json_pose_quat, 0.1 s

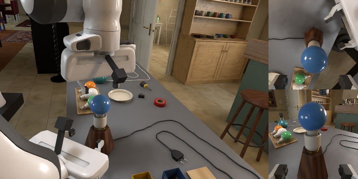R 581 -114 105, 52 85 0, 85 -52 0, 80. L 623 -45 230, 0 0 -100, -90 -44 0, 80. Camera 629 -495 441, 18 89 -43, 98 -15 10
{"right": {"position": [0.581, -0.114, 0.105], "rotation": [0.346, -0.615, -0.347, -0.617], "gripper": 0.080}, "left": {"position": [0.623, -0.045, 0.230], "rotation": [0.000, -0.848, 0.530, 0.000], "gripper": 0.080}}

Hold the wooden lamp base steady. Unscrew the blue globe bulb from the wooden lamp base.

{"right": {"position": [0.589, -0.100, 0.099], "rotation": [0.346, -0.616, -0.347, -0.617]}, "left": {"position": [0.622, -0.045, 0.213], "rotation": [0.000, -0.849, 0.529, 0.000], "gripper": 0.069}}
